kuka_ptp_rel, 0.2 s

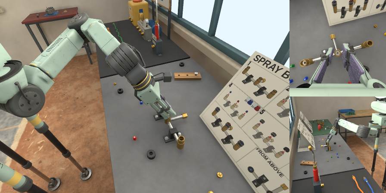R joints -53 107 79 126 98 74 -65, 710 -116 900, 50 -12 -86, -23 -97 0, 26. Torso joints 576. Base. Camera 575 -465 1313, 12 73 -68, 97 -23 -8

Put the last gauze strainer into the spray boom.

PTP_REL {A1 -0.06, A2 0.33, A3 -0.68, A4 -0.30, A5 -0.75, A6 0.30, A7 0.34}
